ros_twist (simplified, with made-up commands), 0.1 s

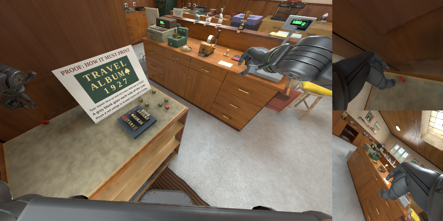R 545 -266 316, 47 0 -88, 88 0 47, 19, tips 12 18 104, 13 61 105, 6 37 63, -9 34 55, -18 33 50. L 457 677 141, 0 -3 -100, 6 -100 3, 19, tips 13 -17 104, 13 -61 105, 5 -37 62, -8 -34 55, -18 -32 50. Base. Camera 130 5 536, 65 3 -76, 5 -100 0

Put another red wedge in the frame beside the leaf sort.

right_twist: {linear: {x: 0.000, y: 0.000, z: 0.000}, angular: {x: 0.00, y: 0.00, z: 0.00}}
right_gripper: {position: 0.019}
right_thumb: {thumb_x: 0.000, thumb_y: 0.000, thumb_z: 0.000}
right_index: {index_x: 0.000, index_y: 0.000, index_z: 0.000}
right_middle: {middle_x: 0.000, middle_y: 0.000, middle_z: 0.000}
right_ring: {ring_x: 0.000, ring_y: 0.000, ring_z: 0.000}
right_little: {little_x: 0.000, little_y: 0.000, little_z: 0.000}
left_twist: {linear: {x: -0.014, y: 0.026, z: -0.152}, angular: {x: 0.08, y: 0.00, z: 0.48}}
left_gripper: {position: 0.019}
left_thumb: {thumb_x: 0.000, thumb_y: 0.000, thumb_z: 0.000}
left_index: {index_x: 0.000, index_y: 0.000, index_z: 0.000}
left_middle: {middle_x: 0.000, middle_y: 0.000, middle_z: 0.000}
left_ring: {ring_x: 0.000, ring_y: 0.000, ring_z: 0.000}
left_little: {little_x: 0.000, little_y: 0.000, little_z: 0.000}
cmd_vel: {linear: {x: 0.000, y: 0.000}, angular: {z: 0.00}}
